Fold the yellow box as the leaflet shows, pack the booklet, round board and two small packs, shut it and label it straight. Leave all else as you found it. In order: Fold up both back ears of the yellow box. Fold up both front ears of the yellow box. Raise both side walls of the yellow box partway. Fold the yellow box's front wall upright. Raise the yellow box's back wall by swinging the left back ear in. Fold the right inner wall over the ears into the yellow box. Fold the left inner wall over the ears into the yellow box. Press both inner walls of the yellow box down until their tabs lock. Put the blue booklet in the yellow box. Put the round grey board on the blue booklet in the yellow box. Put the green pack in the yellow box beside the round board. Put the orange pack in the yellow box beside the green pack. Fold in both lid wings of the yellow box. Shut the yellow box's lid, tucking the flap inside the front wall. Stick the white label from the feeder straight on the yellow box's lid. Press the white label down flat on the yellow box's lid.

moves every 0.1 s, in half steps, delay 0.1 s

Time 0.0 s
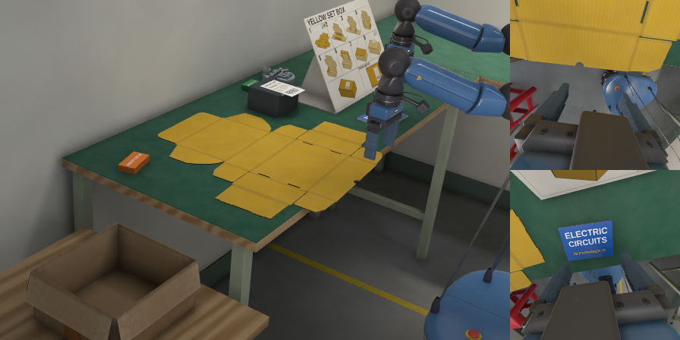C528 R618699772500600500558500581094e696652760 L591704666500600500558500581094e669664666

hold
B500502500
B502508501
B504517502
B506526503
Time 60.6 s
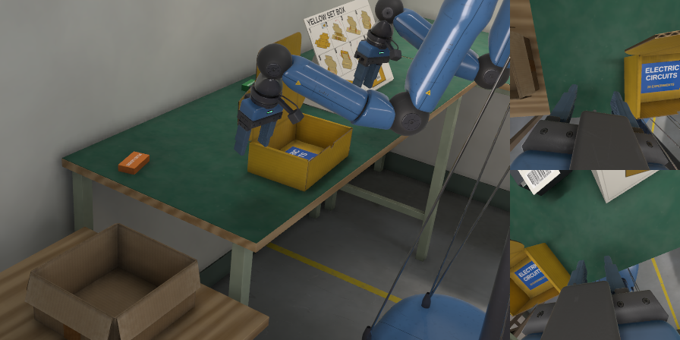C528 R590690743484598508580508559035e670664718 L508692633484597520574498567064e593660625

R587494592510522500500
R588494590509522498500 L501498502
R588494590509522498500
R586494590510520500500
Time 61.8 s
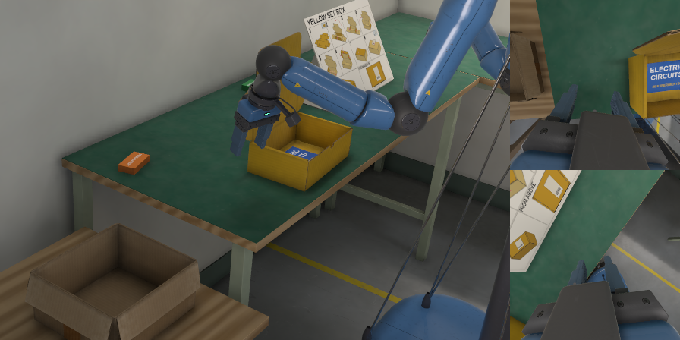C528 R653684791494595530599501515035e684664707 L507692631483597520575499566064e593660624

R622482522505522497500
R614484521503522497500
R571490514503514497500
R523496505
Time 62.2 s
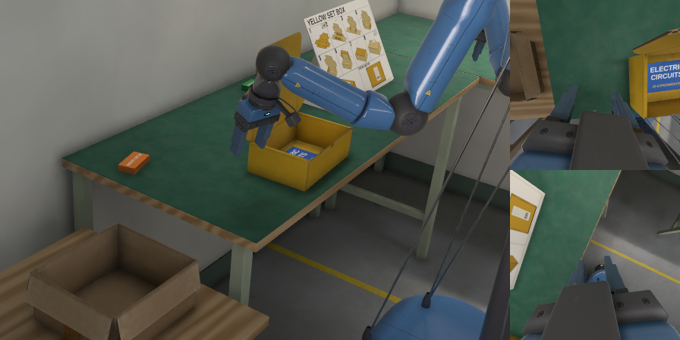C528 R679680795499594534600501499035e681664706 L507692631483597520575499566064e593660624

hold
hold
hold
R502500500
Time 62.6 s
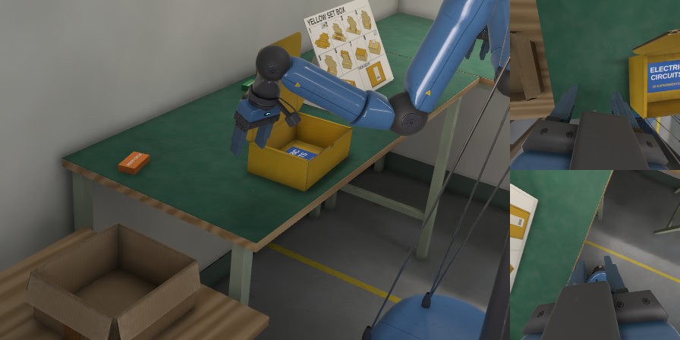C528 R682679796501594534600500497035e681664707 L507692631483597520575499566064e593660624

hold
R502500500
R502500500
hold
hold
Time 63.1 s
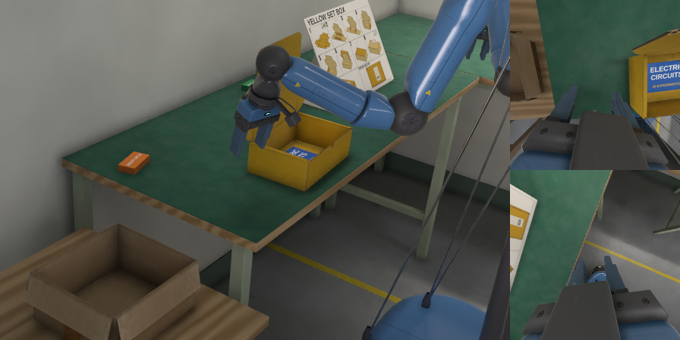C528 R682679796501594534600500497035e681664707 L507692631483597520575499566064e593660624

hold
B502501506
B507503517
B512505530
B516508541
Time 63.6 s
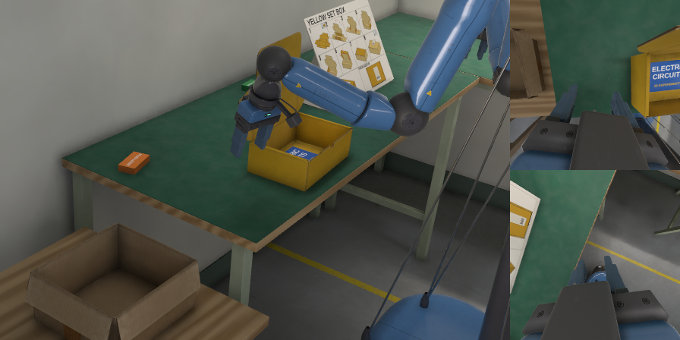C528 R678679797500594534600500500035e679664707 L507691628483597519573500568064e592660623

B519510551
B522512559
B524514565
B526515570
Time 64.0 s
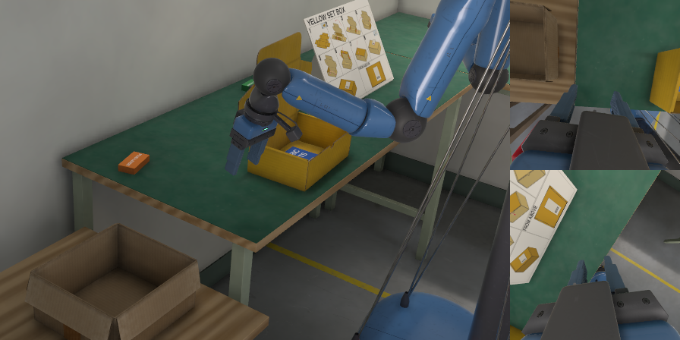C528 R647680798495594534599500515035e662664710 L504692605480597516562499578064e589660613

B527515574
B527515576
B527516574
B526515571
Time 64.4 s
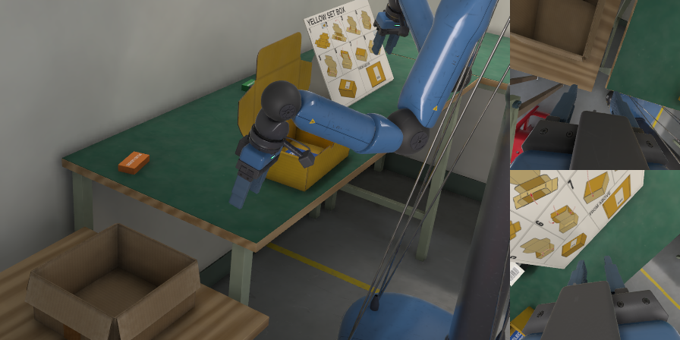C528 R603679790488594532593500537035e637664708 L506692570477597512543499590064e588660597

B524513566
B521512559
B519510551
B515508541
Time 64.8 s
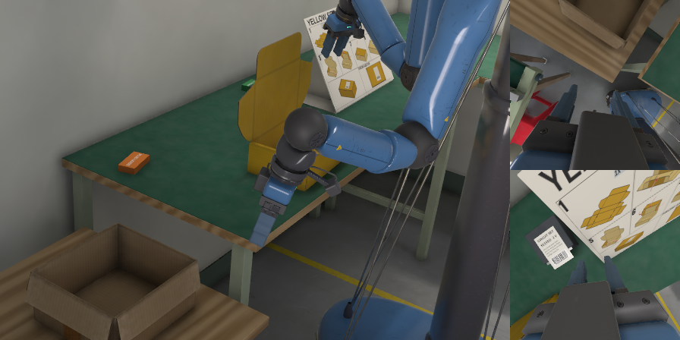C528 R564679775482594529584499555035e615664701 L515692539475597507523499597064e590660583

B511505530
B506503518
hold
hold
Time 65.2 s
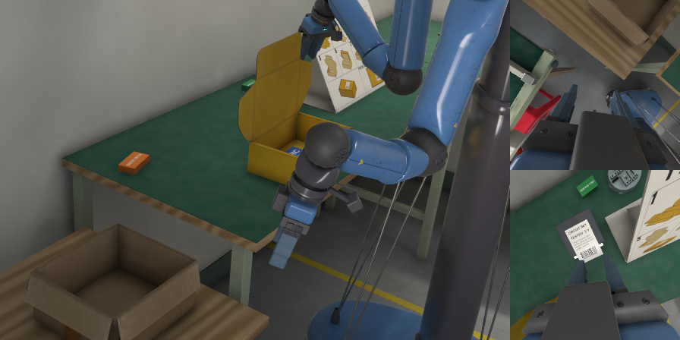C528 R547679765479594527578499563035e605664697 L522692526475597504514499599064e592660576

hold
hold
hold
R491502504500504498500
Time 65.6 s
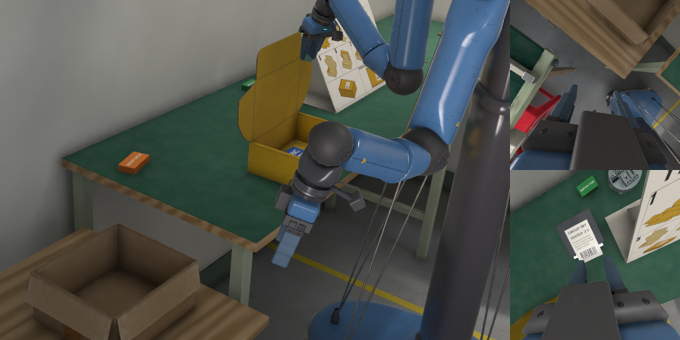C528 R548679765478594527578500563035e606664697 L523692526474597504514499599064e592660576

R461520534500522490500
R430540570502542482500
R421548590502554482500
R429548601503562486500
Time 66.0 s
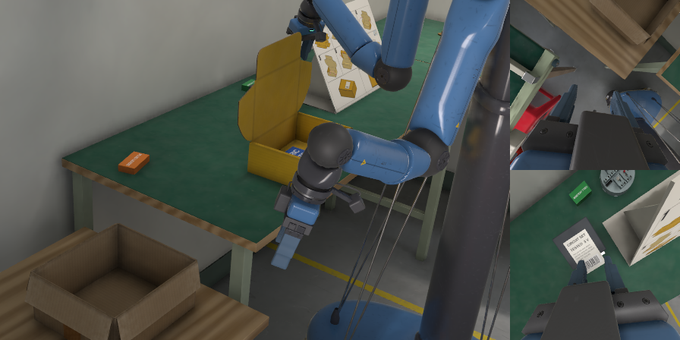C528 R540684773490595530587493549035e597664706 L523692526474597504514499599064e592660576

R448548607507566496500
R470548612514566503500
R487550616523562507500
R497552618529558509500
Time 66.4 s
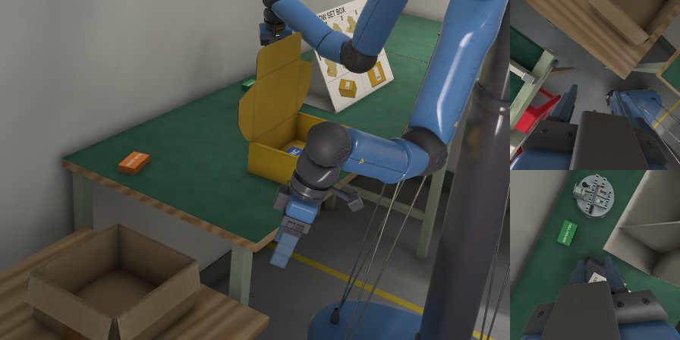C528 R528695796512593534599487502035e578659723 L522692526475597504514499599064e592660576

R505554618533552510500
R509552611535544508500
R507532567523524505500
R503508521
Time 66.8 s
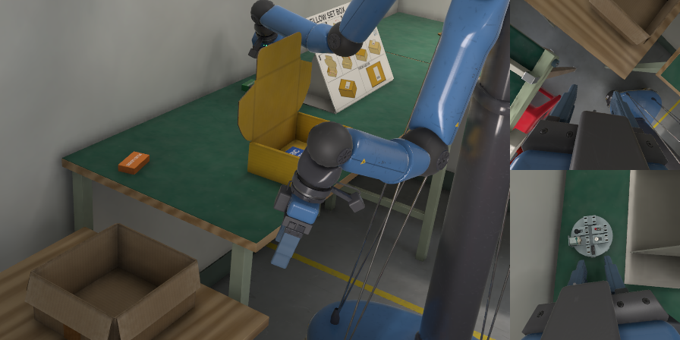C528 R529707822523584548592497461035e570652735 L522692526474597504514499599064e592660576

R503498503501502502500
R502498499
hold
hold
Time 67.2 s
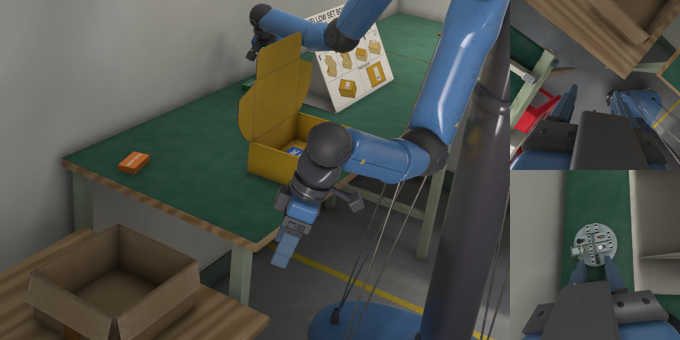C528 R529708825524583550591500458035e569652737 L522692526474597504514499599064e592660576

hold
hold
R502500500
R502500499
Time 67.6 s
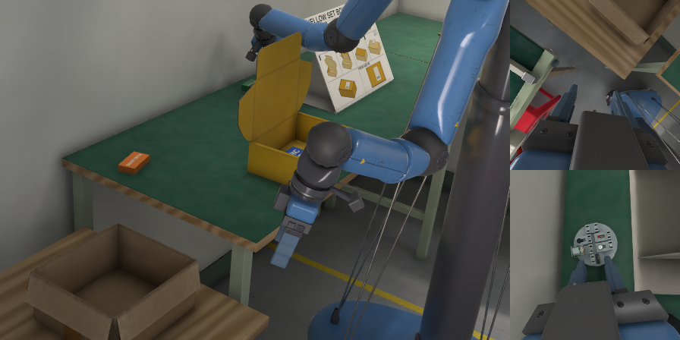C528 R529708825524583550591500458035e569652736 L522692526474597504514499599064e592660576

hold
R500500500
hold
R501506506500500500493
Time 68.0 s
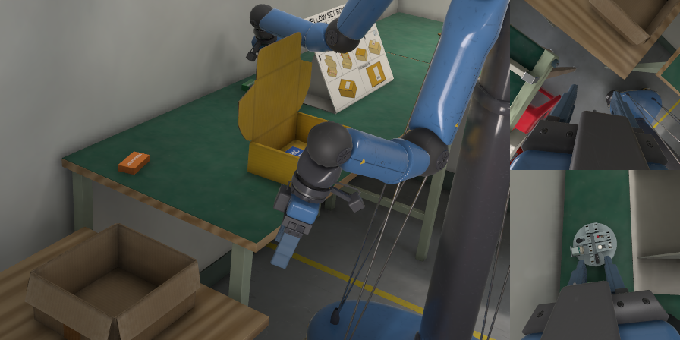C528 R529708825524583550591500458035e569652736 L522692526474597504514499599064e592660576

R500514516
R499522520
R501524515502500500500
R502524511502500500494
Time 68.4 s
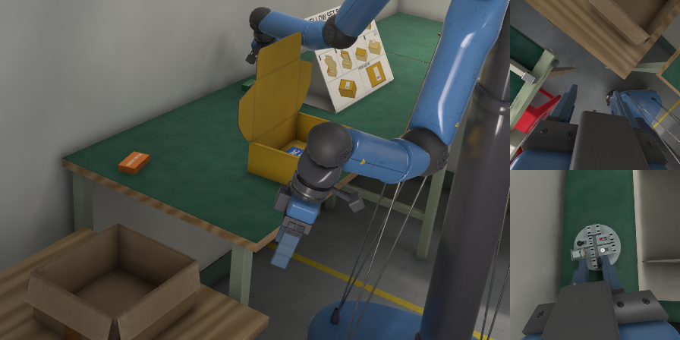C528 R529712828524583551591500458028e568650739 L522692526474597504514499599064e592660576

R503524507
R503518505
R503510505
R501504502
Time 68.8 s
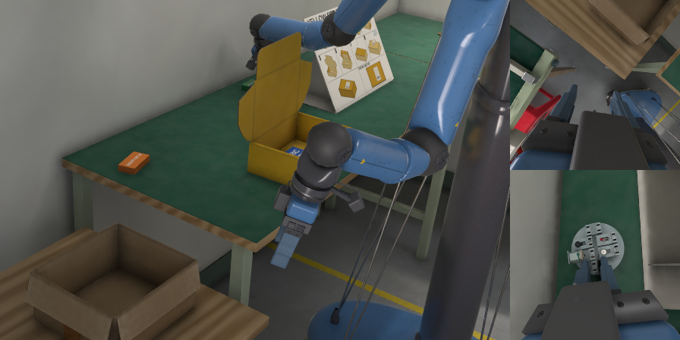C528 R530717829524583551591500458022e567649741 L522692526474597504514499599064e592660576

R500502500
R500502500500500500493
hold
hold
hold
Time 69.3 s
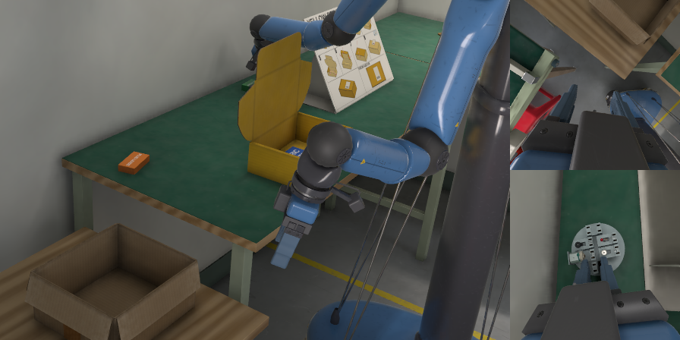C528 R530717830524582551591500458021e567648741 L522692526474597504514499599064e592660576

R500500500498500500494
hold
R502500500500500500497
hold
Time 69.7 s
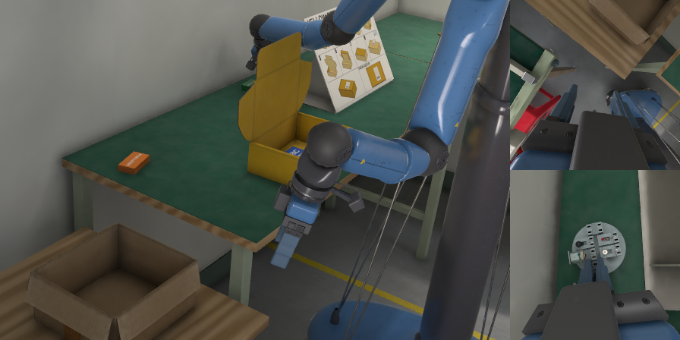C528 R530717829524583551591500458009e566648741 L522692526474597504514499599064e592660576

hold
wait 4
R502498499
hold
hold
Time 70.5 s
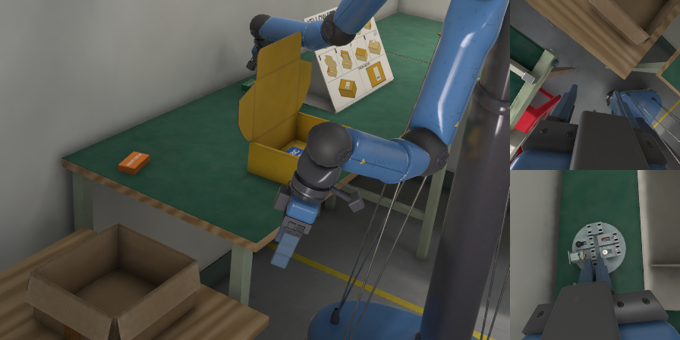C528 R530717829524583551591500458009e567648741 L522692526474597504514499599064e592660576

hold
R500482500
R498464500
R499448498
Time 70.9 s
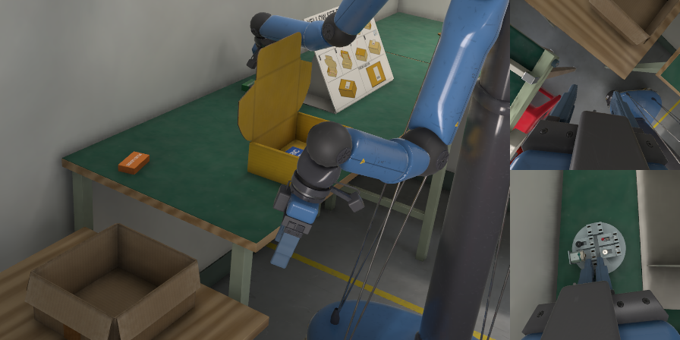C528 R530715829524583551591500458009e567649741 L522692526474597504514499599064e592660576

R499438496
R499458496
hold
hold
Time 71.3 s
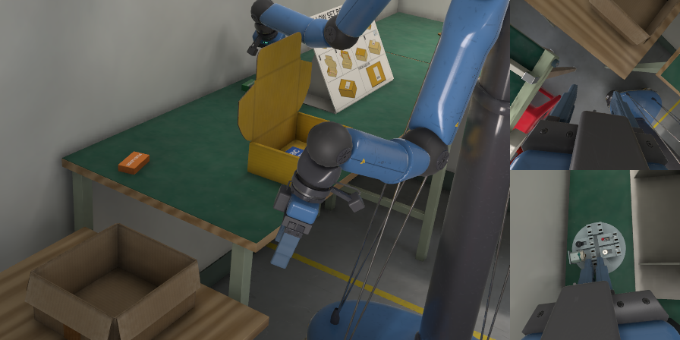C528 R530705828524583551591500458009e568650739 L522692526474597504514499599064e592660576

R500500502
hold
hold
R485474459497498514500
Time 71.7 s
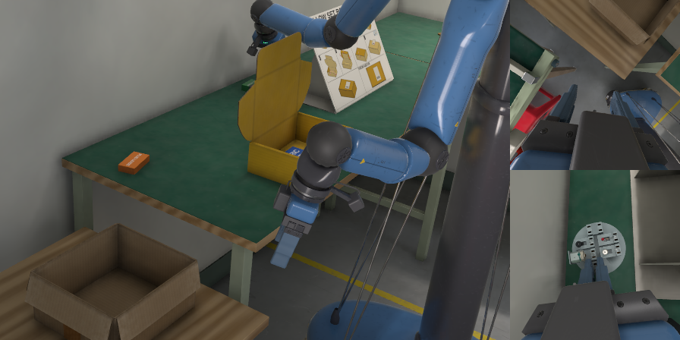C528 R530705829524583551591500458009e568650739 L522692526474597504514499599064e592660576

R467450420492494527500
R463444405493486529500
R465444404498480528500
R466442402499476529500
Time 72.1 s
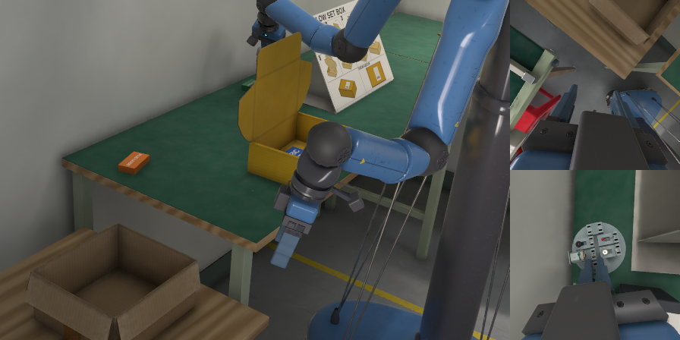C528 R523695812504587548592515464009e574656730 L522692526474597504514499599064e592660576

R467442406504474528500
R468442406505472524500
R470440407505472522500
R471440405505474522500
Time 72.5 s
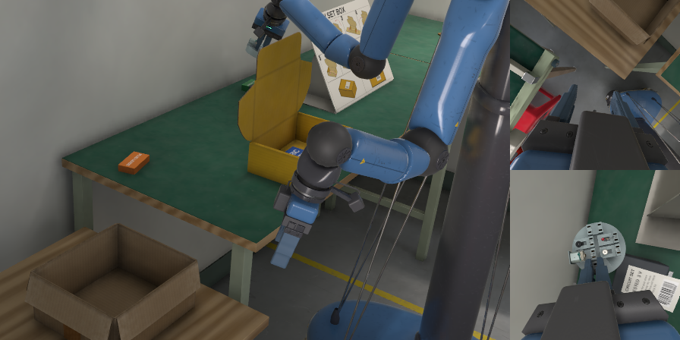C528 R516682791478584549593534484009e584662716 L522692526474597504514499599064e592660576

R469440404504474519500
R469442404500476516500
R469446404497476514500
R468450400495476511500
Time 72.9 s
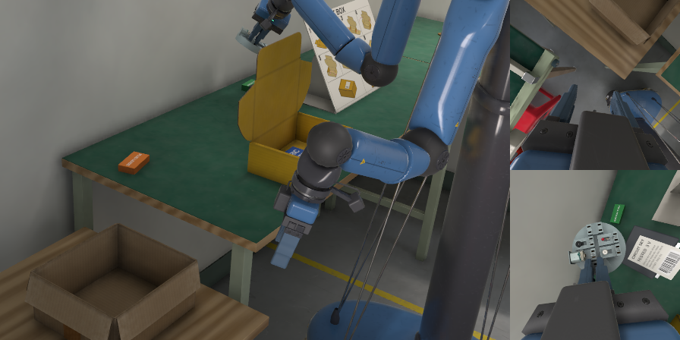C528 R509669770458579544589547502009e591664708 L522692526474597504514499599064e592660576

R468452398496476509500
R469456396494474507500
R471460395495472505500
R472464393497470503500
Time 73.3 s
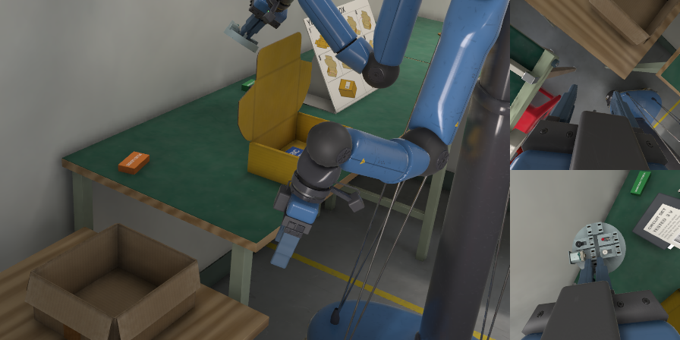C528 R502659748446577532584552516009e592664706 L522692526474597504514499599064e592660576

R472468391500468500500
R475470389504464501500
R475472389506460501500
R477474388510458500500
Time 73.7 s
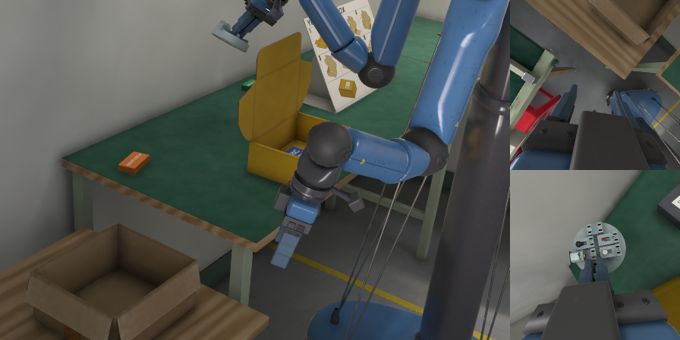C528 R496653724439577519577552538009e589664704 L522692526474597504514499599064e592660576

R482474385514456501500
R486476384518452504500
R488478384519450507500
R492480383522448509500
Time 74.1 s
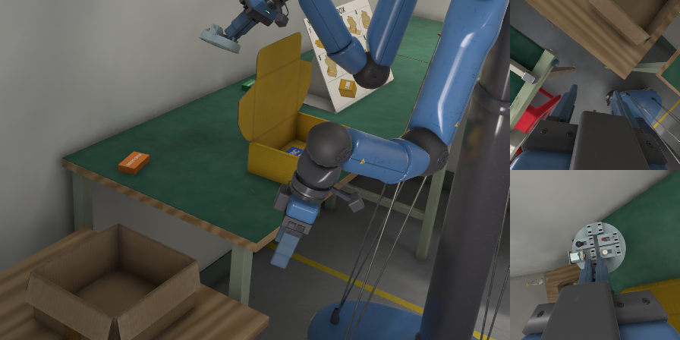C528 R492647699433574506558547567009e585663701 L522692526474597504514499599064e592660576

R499482381524446512500
R507486381526446512500
R516490380527446515500
R523496382527444515500
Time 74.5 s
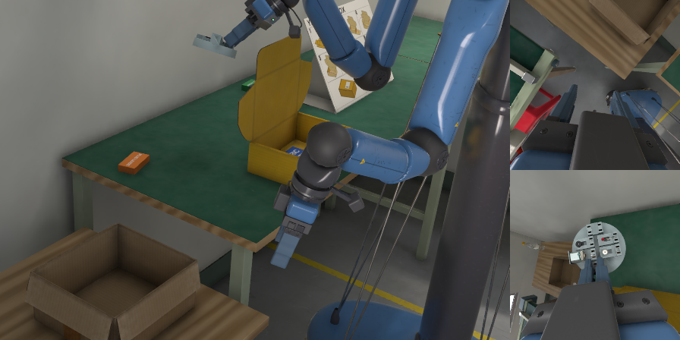C528 R492644673428569492522534591009e585663697 L522692526474597504514499599064e592660576

R533502386529444515500
R545510394527446517500
R555522404525446516500
R565536423524450512500
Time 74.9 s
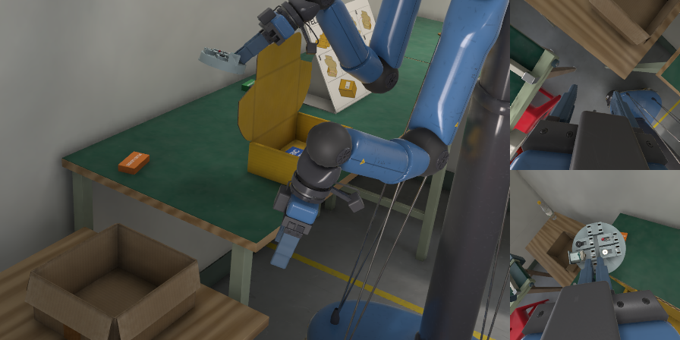C528 R501646649427564476479513597009e589663695 L522692526474597504514499599064e592660576

R575548442521456509500
R580562467518464504500
R579572494515472497500
R575578522510484492500
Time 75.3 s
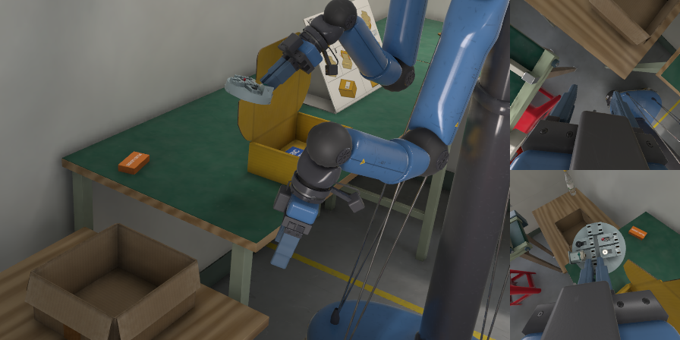C528 R517658638434566464450497587009e601664703 L522692526474597504514499599064e592660576

R568580545507494489500
R562578562506502485500
R554576574506510485500
R548570583506518485500
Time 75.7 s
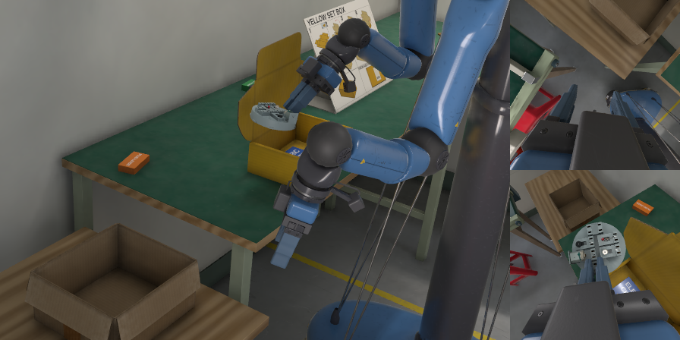C528 R532675649441574466448498585009e617661719 L522692526474597504514499599064e592660576

R545566587504522484500
R543560588504526484500
R540554583506526485500
R525532551504516491500
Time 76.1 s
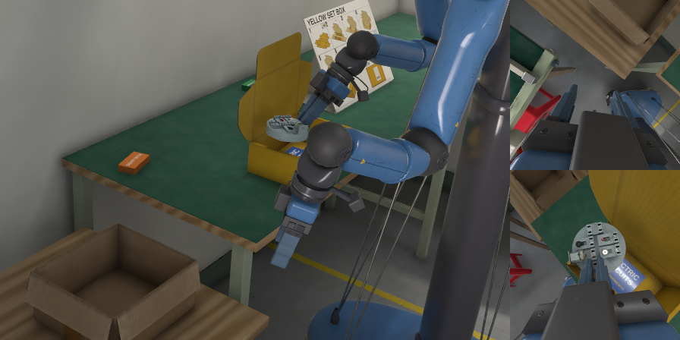C528 R542690668446581479464500593009e634654730 L522692526474597504514499599064e592660576

R508510516500506498500
hold
R498498500
hold
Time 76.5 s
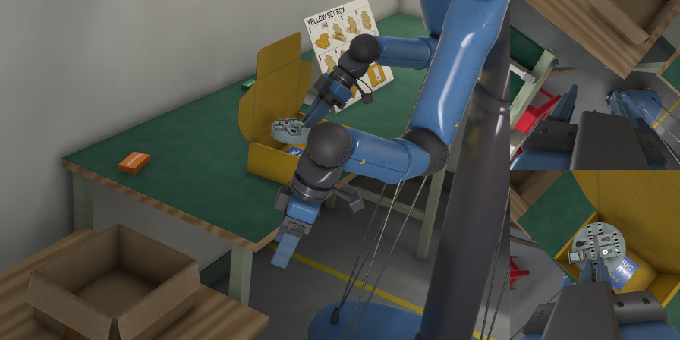C528 R544692672447583482468500595009e638651732 L522692526474597504514499599064e592660576

R500504500
R500532500
R500562500
R500580500
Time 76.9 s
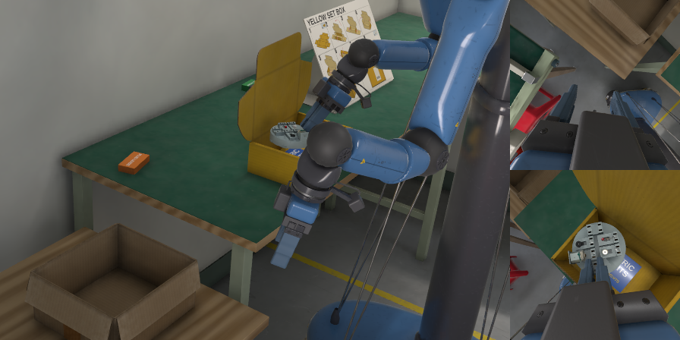C528 R544697672447583482468500595009e638651731 L522692526474597504514499599064e592660576

R500582500
R500564500
R502540500500500500511
R502518500
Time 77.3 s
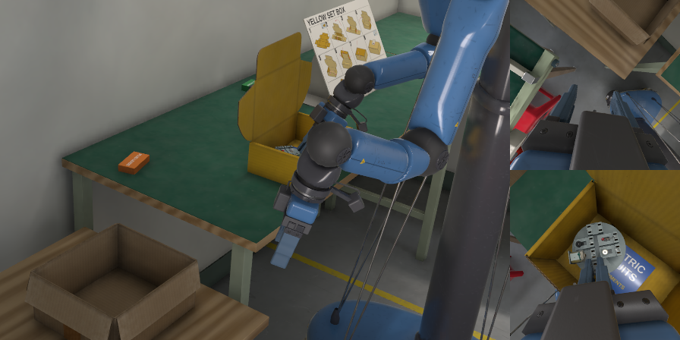C528 R544713672447583482468500595009e638651731 L522692526474597504514499599064e592660576

R500504500
hold
hold
hold
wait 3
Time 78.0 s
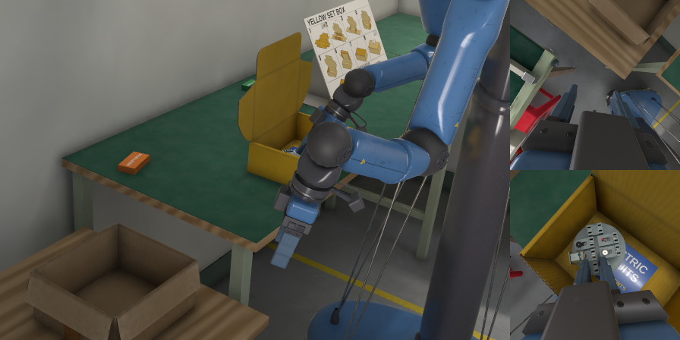C528 R544715672447583482468500595020e637652731 L522692526474597504514499599064e592660576

hold
R506458501
R510418502
R503406497
R489410485500500502500
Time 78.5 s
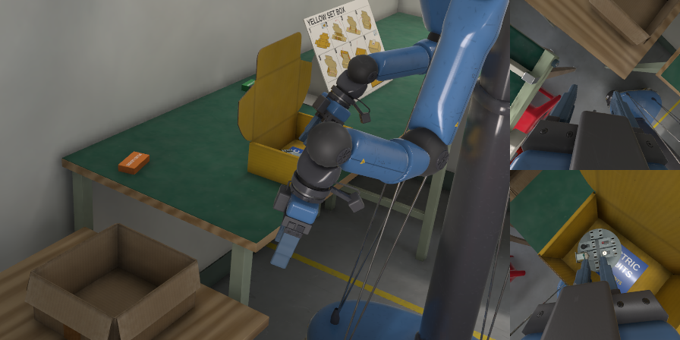C528 R545703672447583482468500595020e639650733 L522692526474597504514499599064e592660576

R464414461498500508500
R445420438497502514500
R436424430490506516500
R432424431484510517500
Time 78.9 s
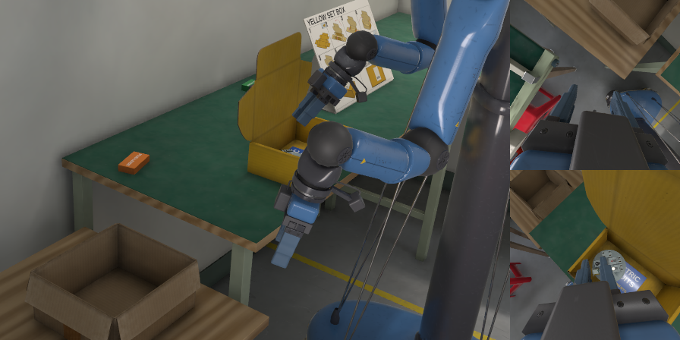C528 R536684662440578481469500595020e629655729 L523692526474597504514499599064e592660576

R429424434479516518500
R428424438473520518500
R424422445469522517500
R418422454467522517500
